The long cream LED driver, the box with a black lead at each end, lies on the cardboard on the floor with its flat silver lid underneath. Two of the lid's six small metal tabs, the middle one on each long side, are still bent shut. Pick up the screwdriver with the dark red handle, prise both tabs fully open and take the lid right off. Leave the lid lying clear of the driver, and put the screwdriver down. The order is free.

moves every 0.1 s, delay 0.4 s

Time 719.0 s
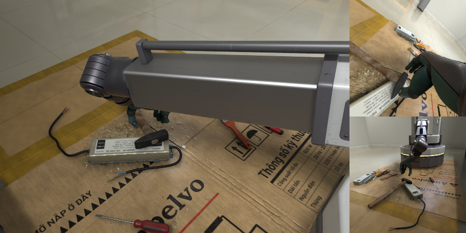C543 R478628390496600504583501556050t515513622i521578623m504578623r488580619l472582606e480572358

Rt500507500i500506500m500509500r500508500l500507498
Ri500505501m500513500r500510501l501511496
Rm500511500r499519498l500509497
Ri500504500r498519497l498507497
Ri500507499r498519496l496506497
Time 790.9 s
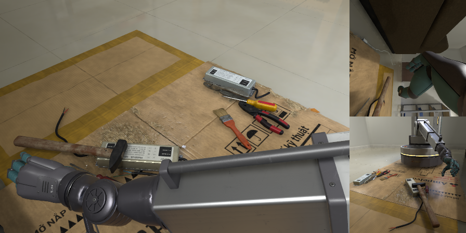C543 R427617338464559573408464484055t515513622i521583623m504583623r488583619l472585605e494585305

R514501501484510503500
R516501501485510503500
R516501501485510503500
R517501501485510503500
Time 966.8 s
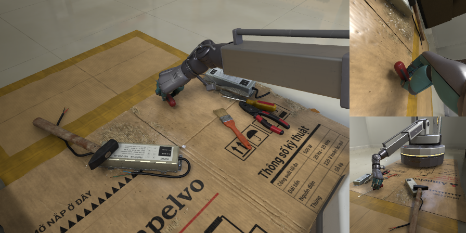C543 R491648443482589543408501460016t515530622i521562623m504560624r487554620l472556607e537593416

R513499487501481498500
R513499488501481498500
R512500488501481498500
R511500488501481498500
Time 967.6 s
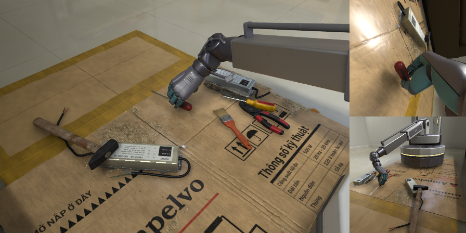C543 R501648432466588532442507419016t516531622i521562623m504560624r487554620l472556607e543591420

R510500491503481499500
R509501491502481499500
R509501491502481499500
R509500490503482499500
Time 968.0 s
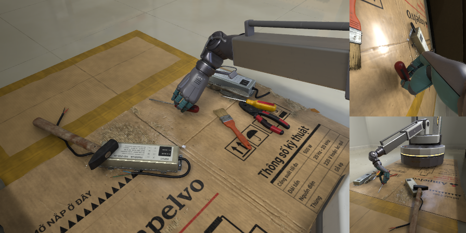C543 R505648427460588525465511407016t516531622i521563623m504560624r487554620l472556607e543590421

R509500491503482499500
R509500492502482499500
R508500493502482499500
R507500495502483500500t501523491m501489495
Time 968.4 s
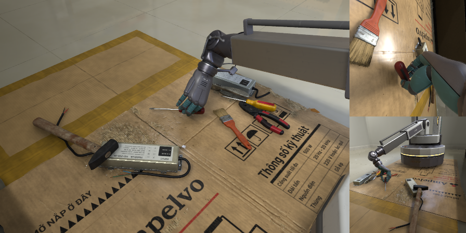C543 R509648423455587517492515401016t516531622i521563623m504560624r487554620l472556607e542589421

R506501496502484500500
R506501497502484500500
R506501497502484500500
R506500497501484501500
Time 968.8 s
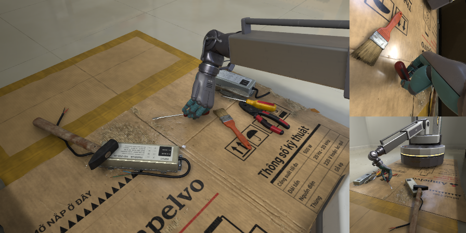C543 R512648419452587508518519403016t516531622i521563623m504560624r487554620l472556607e540589421

R505500496501484501500
R505500496502485500500
R505501497502485500500
R504501498501488500500
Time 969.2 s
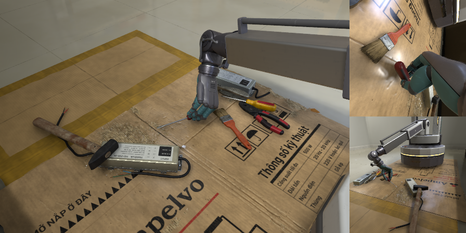C543 R515648417450587499539522411016t515531622i521562623m504560624r487554620l472556607e538588421

R502500498501492500500
R501500499
R501500500500499500500
hold
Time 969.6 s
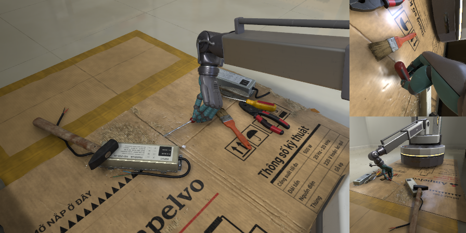C543 R517648415451587490558524422016t515531622i521562623m504560624r487554620l472556607e535588420

hold
hold
hold
R500499500
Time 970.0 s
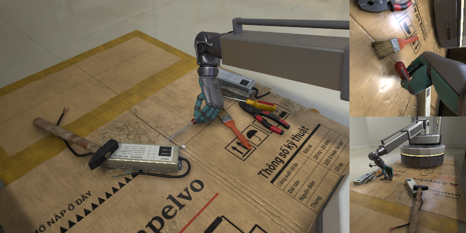C543 R517648415451587488562524425016t515531622i521562623m504560624r487554620l472556607e535588420

R500498500
Rm500488494
hold
hold
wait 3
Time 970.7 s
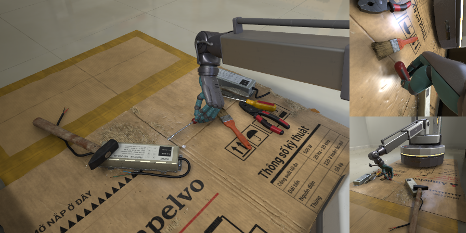C543 R517648415451587488562524425016t515531622i521562623m504560623r487554620l472556607e535588420

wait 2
R500504500t502527488i499483495m502487494
R499509500t505540478i499475491m502483491
R499511500t505542476i499473490m502482491
R500510500t505543475i499472489m501480490r500499500l500499500
R500506500
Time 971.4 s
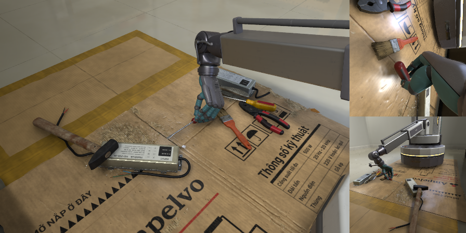C543 R517648415451587488562524425015t515531622i521562623m503559623r487554620l472556607e535588420

hold
Rt508544474r500499500l500499500
hold
hold
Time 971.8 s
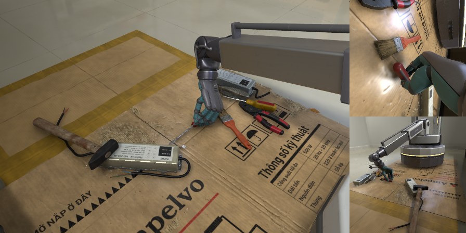C543 R517652415451587488562524425015t513531622i521561622m503559623r487553620l472555607e535592420

Rt503523490i500499500m500501500
Rt498487500
Rt498484500i500499500m500499500
Rt498481501
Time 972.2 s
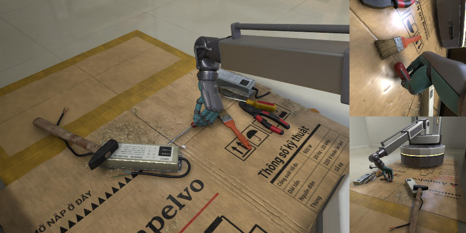C543 R517652415451587488562524425014t514531622i521561623m501558623r487552620l472554607e535592420

R500501500t499491500
Rt499498500
hold
hold
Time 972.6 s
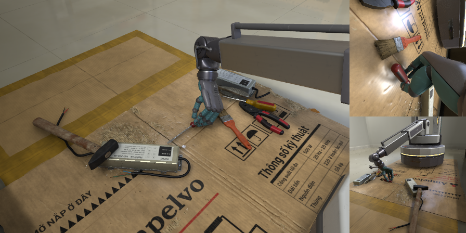C543 R517652415451587488562524425027t513518622i521562623m501558623r487552620l472554607e535592420

hold
Rt500499500
hold
hold
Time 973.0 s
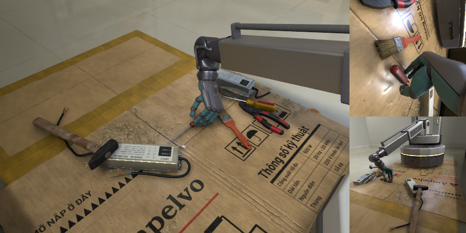C543 R517652415451587488562524425029t512516622i521562623m501558623r487552620l472554607e535592420

hold
R501497499
R503492498
R503488498
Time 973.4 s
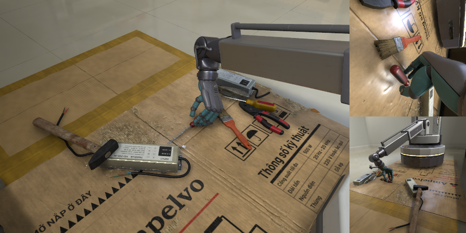C543 R517652415451587488562524425030t512515622i521562623m501558623r487552620l472554607e535592420

R502487498
R501488498
R501489499
R500493500
